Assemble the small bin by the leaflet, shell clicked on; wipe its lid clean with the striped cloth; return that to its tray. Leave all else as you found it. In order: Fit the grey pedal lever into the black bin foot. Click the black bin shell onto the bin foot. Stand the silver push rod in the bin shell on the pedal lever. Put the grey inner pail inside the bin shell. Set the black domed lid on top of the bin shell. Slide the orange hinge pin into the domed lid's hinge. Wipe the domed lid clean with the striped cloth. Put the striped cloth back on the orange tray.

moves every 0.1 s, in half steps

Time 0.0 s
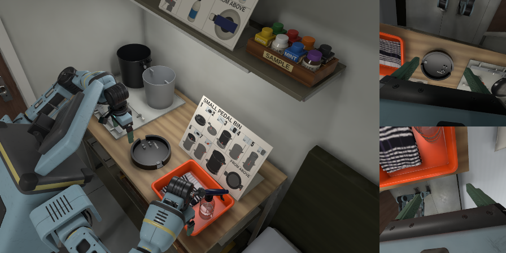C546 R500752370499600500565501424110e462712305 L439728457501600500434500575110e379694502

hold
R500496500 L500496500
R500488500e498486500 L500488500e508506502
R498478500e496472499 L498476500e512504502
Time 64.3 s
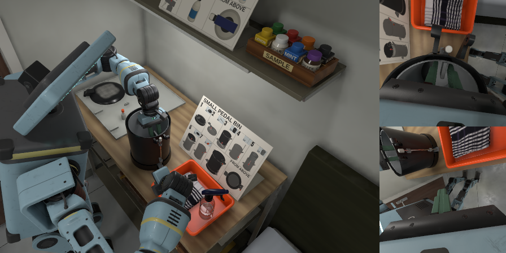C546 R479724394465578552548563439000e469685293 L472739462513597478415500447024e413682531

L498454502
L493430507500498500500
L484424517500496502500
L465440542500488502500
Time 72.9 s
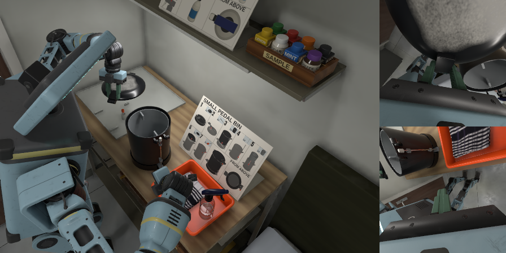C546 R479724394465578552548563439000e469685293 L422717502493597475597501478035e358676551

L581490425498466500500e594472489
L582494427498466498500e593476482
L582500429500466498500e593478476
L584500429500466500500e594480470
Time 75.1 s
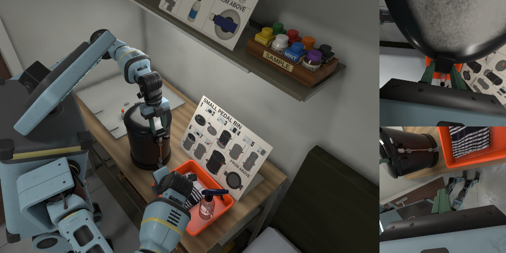C546 R479724394465578552548563439000e469685293 L477719454514597478585500552035e416659522

L502516498e503496495
L500518498e503500496
L500518500e503500496
L500516500e503500496
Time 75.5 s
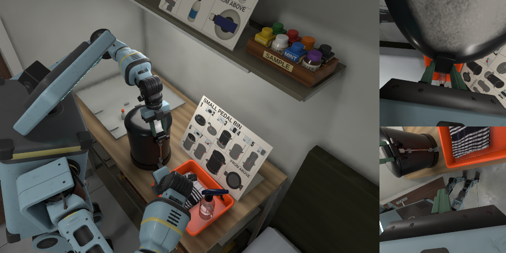C546 R479724393465578552548563439000e469684293 L477722454514597478585500553035e416659521

L500516502e502502498
L500508500e500500500
L500504500498500500500
hold
hold
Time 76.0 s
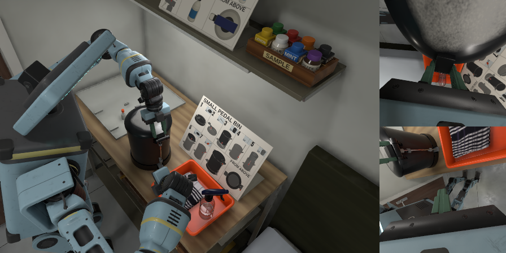C546 R479724393465578552548563439000e469684293 L477725454513597480585500553035e417658520

L500502498496500499513
hold
hold
hold
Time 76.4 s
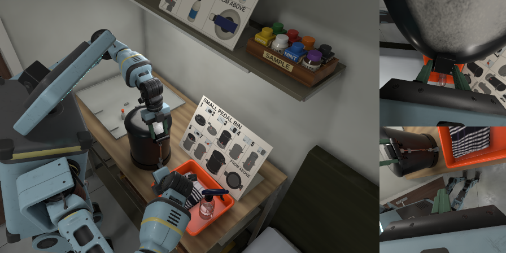C546 R479724394465578552548563439000e469684293 L477725454513597478585500553048e417659520

hold
hold
L500478500
L497454504
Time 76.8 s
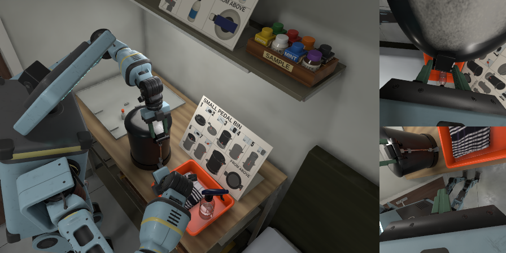C546 R479724394465578552548563439000e469684293 L477724454513597478585500553048e416658520

L483438521496504497500
L467440540492506498500
L449462561488510498500
L438490573486512497500
